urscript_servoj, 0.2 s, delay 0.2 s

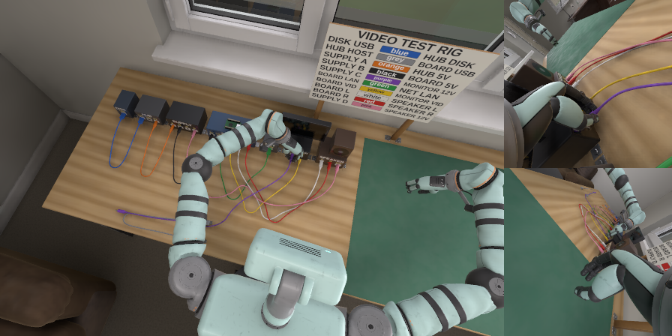R joints 99 85 -78 68 -73 100 60, 597 -385 863, 6 0 -100, -1 100 0, 20, tips 13 23 104, 20 56 105, 6 56 106. L joints 104 44 -79 64 -75 77 100, 638 44 795, -5 0 -100, 5 100 0, 5, tips 13 -31 104, 20 -48 106, 7 -49 106. Torso joints 90. Base. Camera 170 59 1792, 36 11 -93, 26 -96 -1
servoj([1.7300, 1.4752, -1.3603, 1.1805, -1.2663, 1.7424, 1.0553]) # right
rq_move(192) # right
set_thumb([0.013, 0.023, 0.104]) # right
set_index([0.020, 0.056, 0.105]) # right
set_middle([0.006, 0.056, 0.106]) # right
servoj([1.8226, 0.7599, -1.3742, 1.1144, -1.3062, 1.3370, 1.7447]) # left
rq_move(240) # left
set_thumb([0.013, -0.031, 0.104]) # left
set_index([0.020, -0.048, 0.106]) # left
set_middle([0.007, -0.049, 0.106]) # left
set_torso([0.090])
set_base([0.000, 0.000, 0.0000])

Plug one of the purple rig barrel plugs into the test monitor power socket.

set_middle([0.006, 0.056, 0.105]) # right
servoj([1.8230, 0.7621, -1.3745, 1.1144, -1.3076, 1.3363, 1.7461]) # left
rq_move(233) # left
set_thumb([0.013, -0.030, 0.104]) # left
set_index([0.020, -0.049, 0.106]) # left
set_middle([0.006, -0.050, 0.106]) # left
set_base([0.000, 0.000, 0.0003])
